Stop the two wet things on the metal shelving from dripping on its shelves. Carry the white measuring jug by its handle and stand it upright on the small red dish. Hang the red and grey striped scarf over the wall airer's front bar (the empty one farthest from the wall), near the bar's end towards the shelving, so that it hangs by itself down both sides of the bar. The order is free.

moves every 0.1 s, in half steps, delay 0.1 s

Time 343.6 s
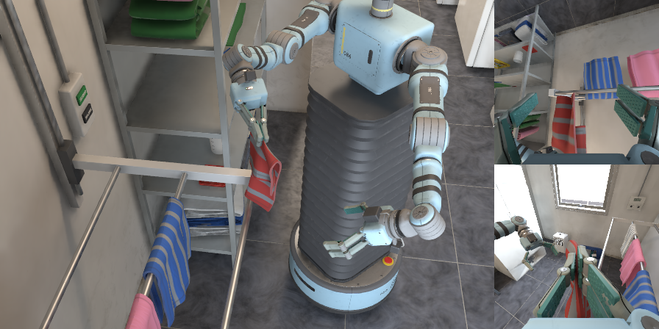C545 R503708482525534409404499473003e518710582 L548756450425556536457500410120e604714487

hold
hold
hold
hold
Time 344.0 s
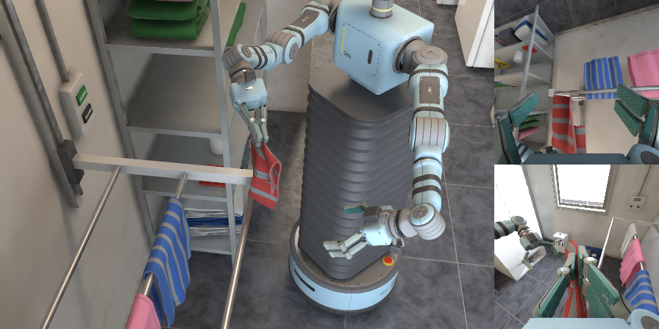C545 R503708482525534409404500473003e518710582 L548756450425556536457500410120e604714487

hold
hold
hold
hold
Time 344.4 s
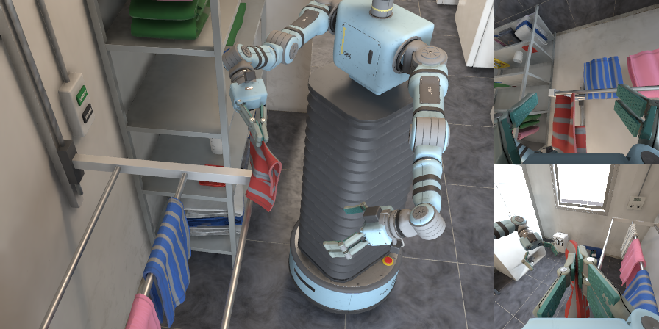C545 R503708482525534409404500473003e518710582 L548756450425556536457500410120e604714487

hold
hold
hold
hold
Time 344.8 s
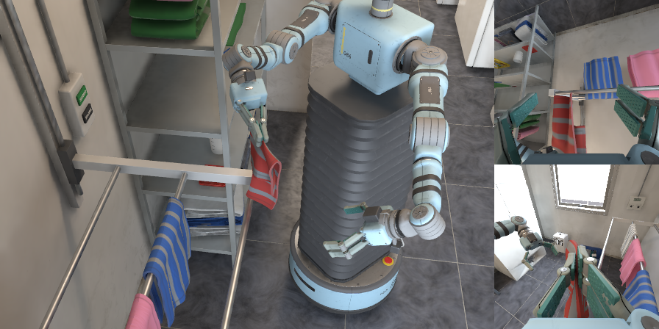C545 R503708482525534409404500473003e518710582 L548756450425556536457500410120e604714487

hold
hold
hold
hold
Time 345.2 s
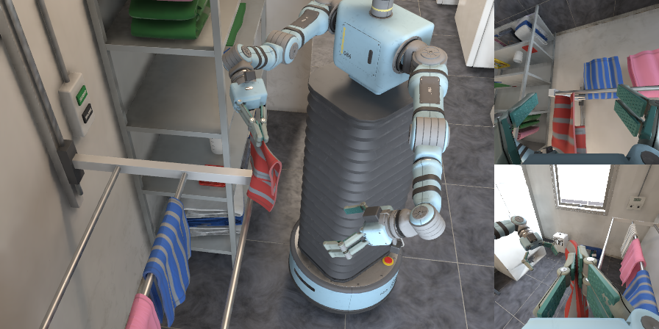C545 R503708482525534409404500473003e518710582 L548756450425556536457500410120e604714487

hold
hold
hold
hold
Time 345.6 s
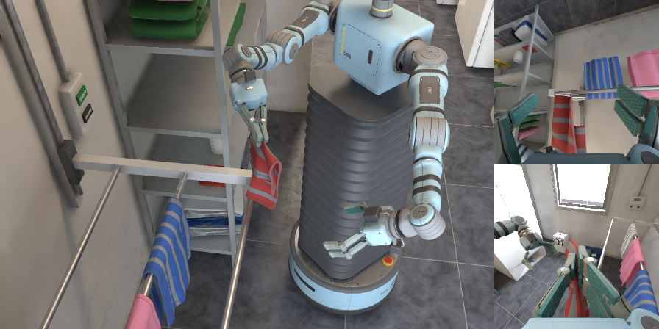C545 R503708482525534409404500473003e518710582 L548756450425556536457500410120e604714487

hold
hold
hold
hold
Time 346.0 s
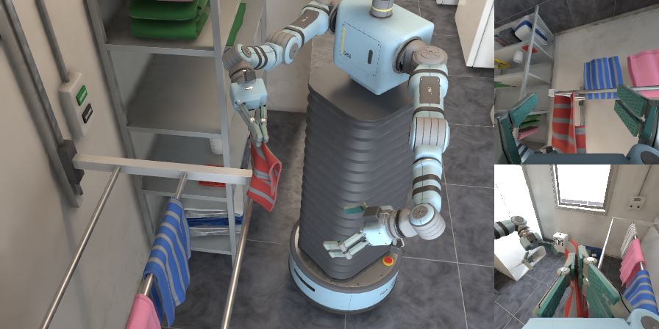C545 R503708482525534409404500473003e518710582 L548756450425556536457500410120e604714487

hold
hold
hold
hold
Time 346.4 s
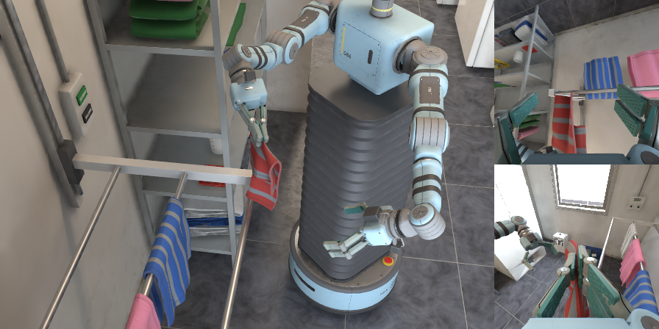C545 R503708482525534409404500473003e518710582 L548756450425556536457500410120e604714487

hold
hold
hold
hold
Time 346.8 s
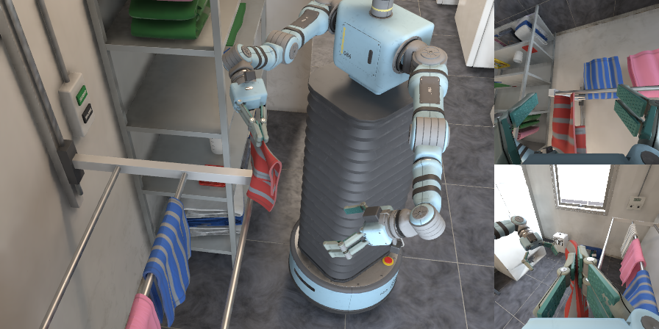C545 R503708482525534409404500473003e518710582 L548756450425556536457500410120e604714487

hold
hold
hold
hold
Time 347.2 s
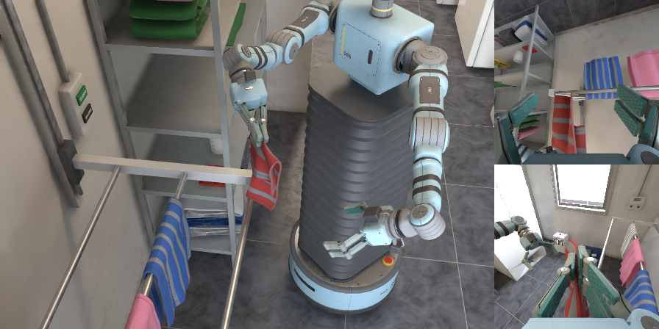C545 R503708482525534409404500473003e518710582 L548756450425556536457500410120e604714487

hold
hold
hold
R509498504501494498500 L500500500500500500460
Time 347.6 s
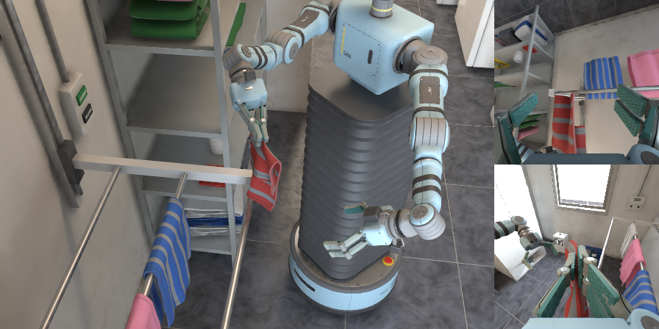C545 R503708482525534409404500473003e518710582 L548756450425556536457500410120e604714487

R520496507501488498500 L500500500500500500460
R530498510500484500500 L502498501500500500460
R536506512500478500500 L502498501500500500460
R527530511500480500500 L499500502500500500460
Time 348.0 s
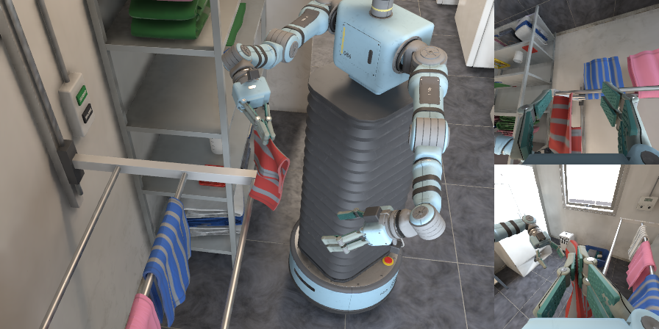C545 R508708484534534412407500464003e518709582 L548756450425556536457500410073e604714487

R511552506500488500500 L499500502500500500460
R488568496500500500500 L500500500500500500460
R469574488500512500500 L500500500500500500466
R451566482500524503500
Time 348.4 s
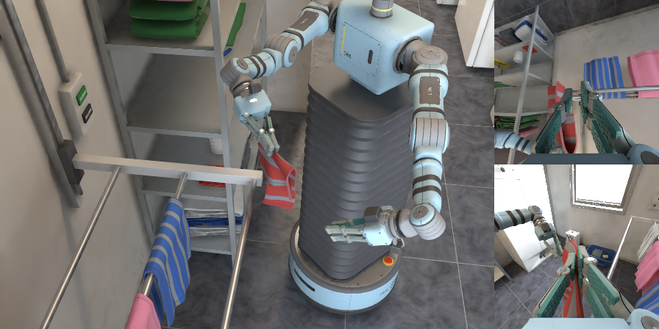C545 R509717484539534415409500458003e518713582 L548756450425556536457500410014e604714487

R437550480499532504500
R432540483499536504500
R430532489502538504500
R431526495503540500500
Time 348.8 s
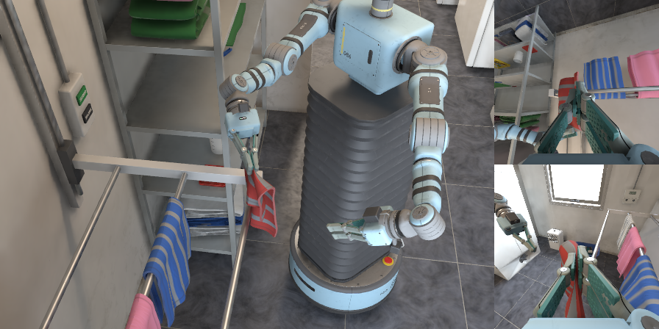C545 R497730480521534408403498477003e518721582 L548757450425556536457500410000e604714487

R436524499502538497500
R448534503502534491500
R465548503503528487500
R486554502504518485500
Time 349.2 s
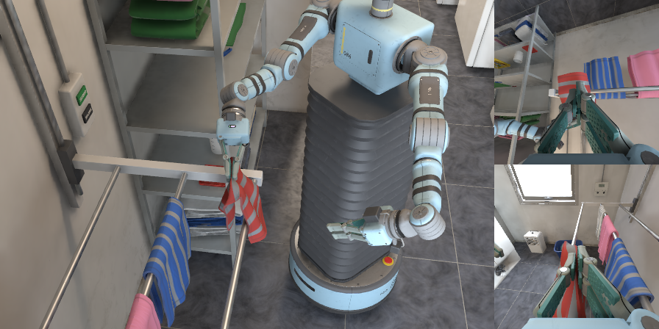C545 R483738480496537407400503506003e518725583 L548756450425556536457500410000e604714487

R507558500504506485500
R516558502504502485500
R516554505504500485500
R512548507504498488500
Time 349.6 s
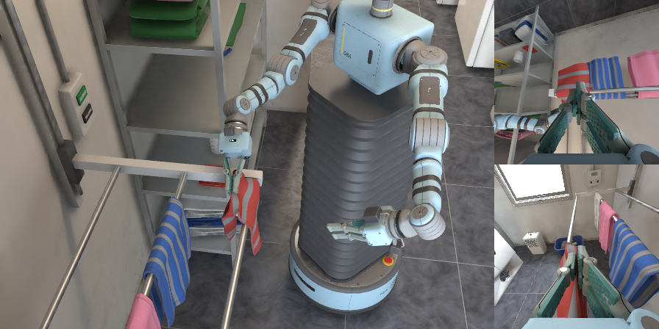C545 R484749480495539408401513511003e520731583 L548756450425556536456500410000e604714487

R512544507504498491500
R510534507503498492500
R506522505
R505512504501500498500
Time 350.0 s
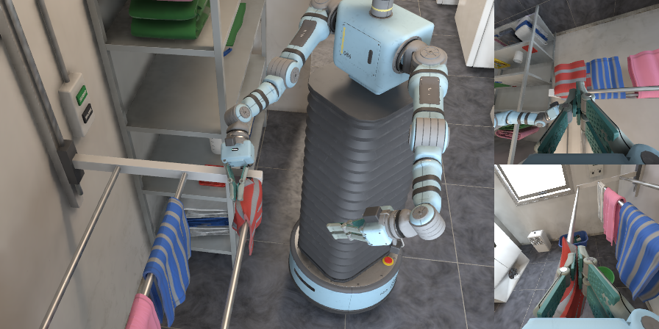C545 R486759481499542409403520510003e520734584 L548757450425556536456500410000e604714487

hold
hold
hold
hold
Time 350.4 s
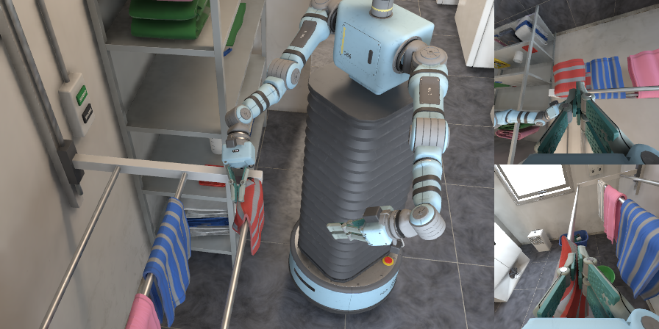C545 R487760481500542409403521510003e521735584 L548756450425556536456500410000e604714487

hold
hold
R502498501
hold
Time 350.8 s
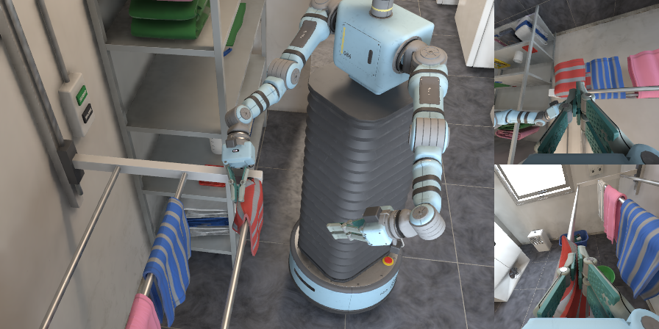C545 R487760481500542409403521510003e521735584 L548756450425556536456500410000e604714487

hold
R499498502
hold
hold
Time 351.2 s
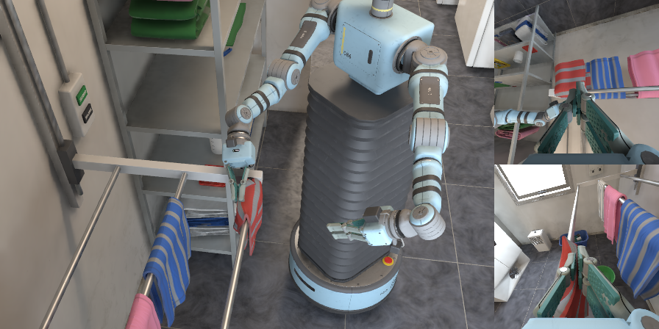C545 R487760481500542409403521510003e521735584 L548756450425556536456500410000e604714487

hold
hold
hold
hold
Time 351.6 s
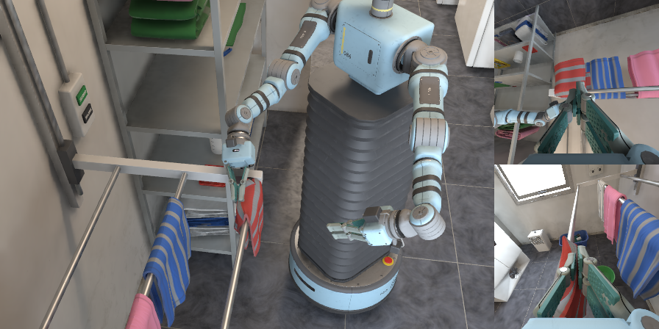C545 R487760481500542409403521510003e521735584 L548756450425556536456500410000e604714487

hold
hold
hold
hold
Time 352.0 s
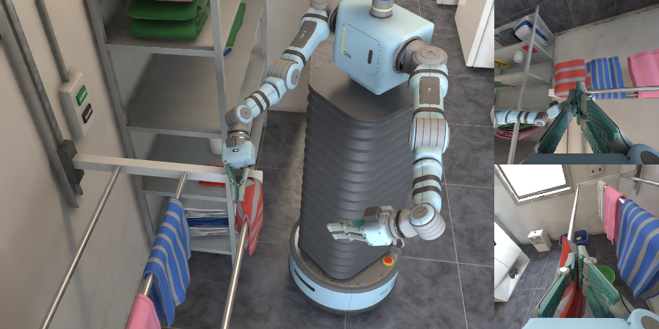C545 R487760482500542409403521510003e521735584 L548756450425556536456500410000e604714487

hold
hold
hold
hold
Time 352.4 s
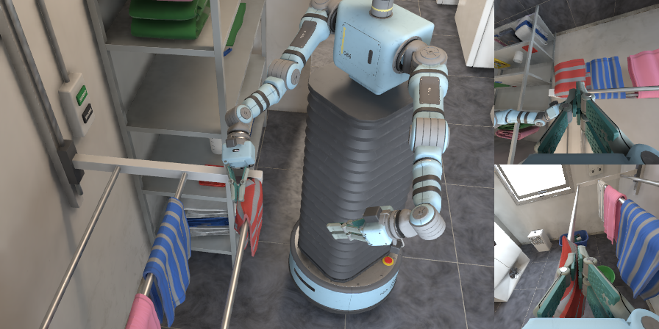C545 R487760482500542409403521510003e521735584 L548756450425556536456500410000e604714487

L496500499498500499500
L485506496498496496500
Re501500498 L468514493497492490500e481528505
L446520491493490487500e474548511
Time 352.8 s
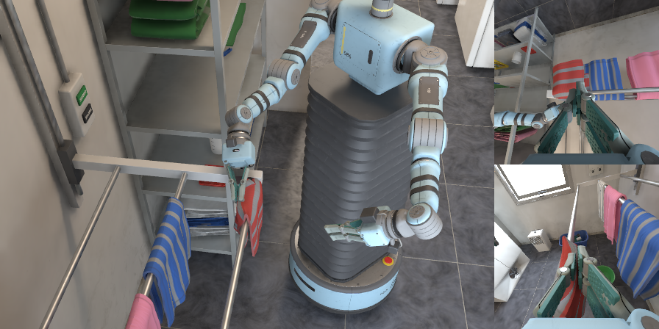C545 R487760482500542409403521510003e521735584 L546757449426558534458500409000e603715487

L426524494491486488500e467556517
L412524506492482491500e463566522
L400522522494480495500
L397512539495480504500
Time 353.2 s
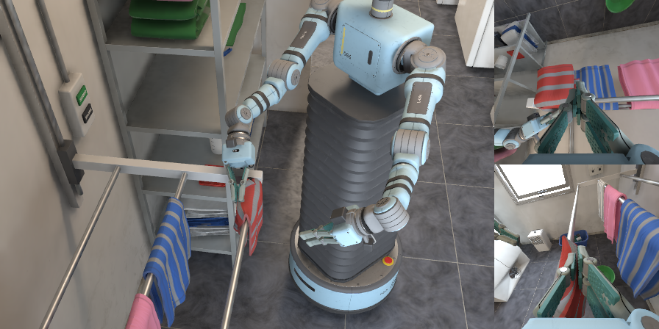C545 R487760481500542409403521510003e521736584 L529763449429566523468498405000e596727491

L401508557500480510500
L411498570505484516500
L428492571507488518500
L448490561508490516500
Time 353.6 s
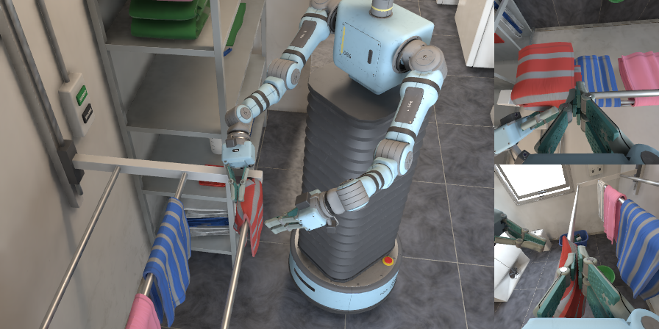C545 R487760482500542409403521510003e521735584 L509764462422561513481497402000e589743499

L468490546507494513500
L485494526
L494498511502500504500
hold
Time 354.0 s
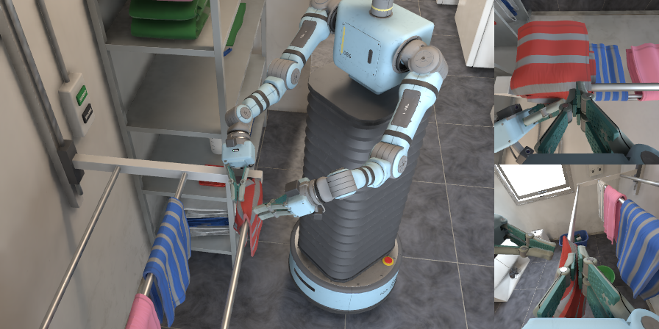C545 R487760482500542409403521510003e521735584 L503762470418555512485499401000e588751504

hold
hold
L496502502
L489506501
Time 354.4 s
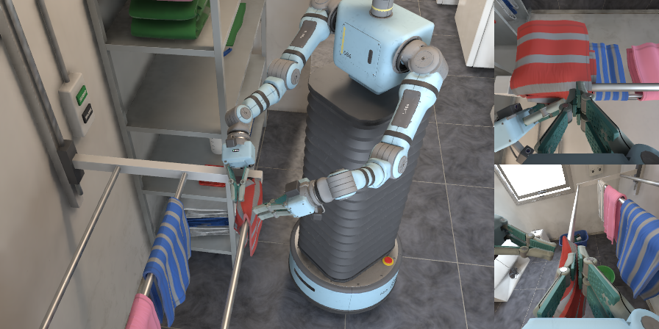C545 R487760481500542409403521510003e521735584 L502762470417555512486500401000e588752505

L486508502502502501500
R500500500 L490506503
L496502502
hold
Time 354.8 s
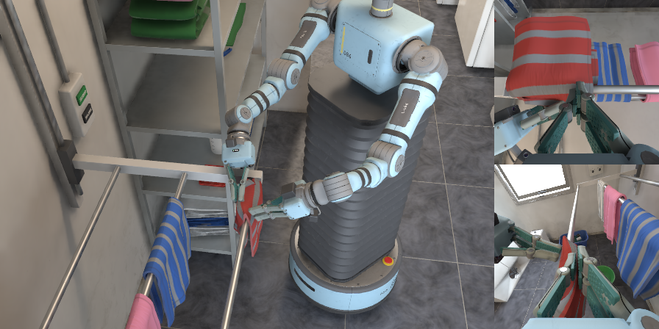C545 R487760481500542409403521510003e521735584 L500764470417554513484501401000e586751505

hold
L500500500
hold
L497500500
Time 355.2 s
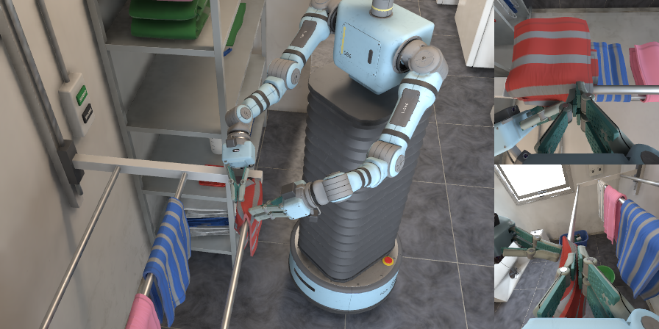C545 R487760481500542409403521510003e521735584 L500764470417554513485501401000e586751505

hold
hold
hold
hold
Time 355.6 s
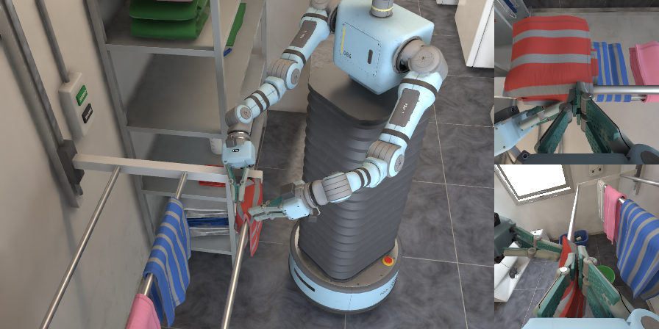C545 R487760481500542409403521510003e521735584 L500764470417554513485500401000e586751505

hold
L499502502
hold
hold
hold
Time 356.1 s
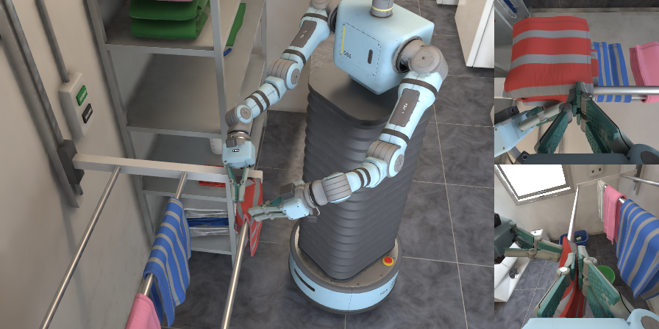C545 R487760481500542409403521510003e521735584 L499764471417554513485501401000e586751505

L499500502
hold
hold
hold
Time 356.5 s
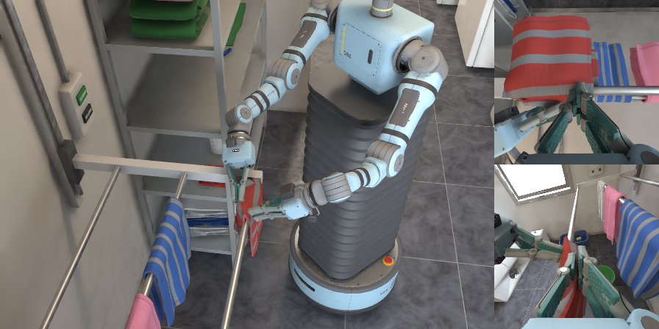C545 R487760481500542409403521510003e521735584 L499764471417554513485501401000e586751505

hold
L497500500
hold
hold
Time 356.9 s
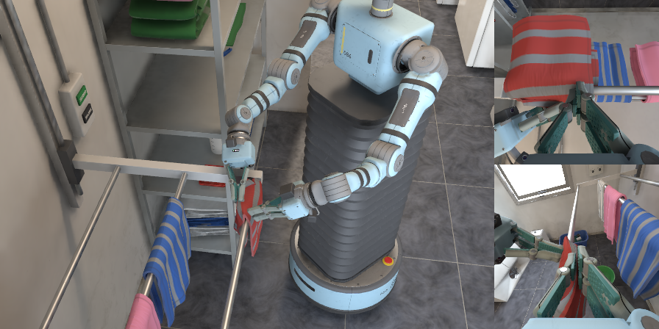C545 R487760481500542409403521510003e521735584 L499764471417554513485501401000e586751505

hold
hold
L499502502
hold
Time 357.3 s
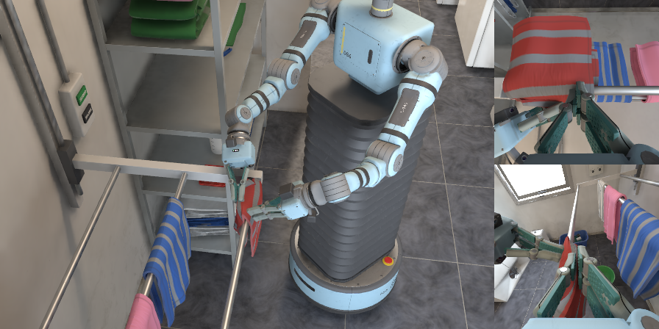C545 R487760481500542409403521510003e521735584 L499764471417554513485501401000e586751505

L500500500
hold
hold
hold
